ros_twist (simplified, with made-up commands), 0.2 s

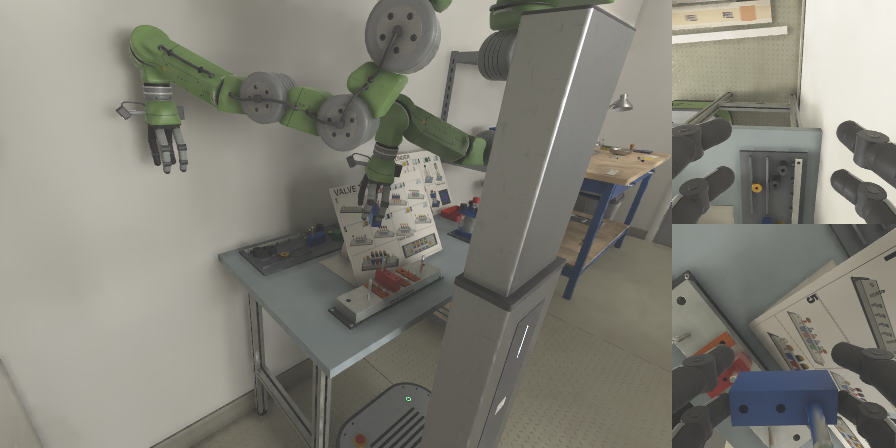R 247 73 237, 18 5 -98, 81 -57 12, 62, tips 18 -39 147, 18 39 146, -18 41 147, -18 -42 147. L 559 478 345, 0 0 -100, 100 0 0, 68, tips 19 42 147, 18 -42 146, -18 -42 147, -18 41 146. Base. Camera -329 688 551, 69 -60 -40, -64 -77 4

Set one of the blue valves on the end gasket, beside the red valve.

right_twist: {linear: {x: -0.161, y: 0.107, z: -0.226}, angular: {x: -0.07, y: 0.47, z: 1.08}}
right_gripper: {position: 0.062}
right_thumb: {thumb_x: 0.000, thumb_y: 0.000, thumb_z: 0.000}
right_index: {index_x: 0.000, index_y: 0.000, index_z: 0.000}
right_middle: {middle_x: 0.000, middle_y: 0.000, middle_z: 0.000}
right_ring: {ring_x: 0.000, ring_y: 0.004, ring_z: -0.005}
left_twist: {linear: {x: 0.000, y: 0.000, z: 0.000}, angular: {x: 0.00, y: 0.00, z: 0.00}}
left_gripper: {position: 0.068}
left_thumb: {thumb_x: 0.000, thumb_y: 0.000, thumb_z: 0.000}
left_index: {index_x: 0.000, index_y: 0.000, index_z: 0.000}
left_middle: {middle_x: 0.000, middle_y: 0.000, middle_z: 0.000}
left_ring: {ring_x: 0.000, ring_y: 0.000, ring_z: 0.000}
cmd_vel: {linear: {x: 0.000, y: 0.000}, angular: {z: 0.00}}
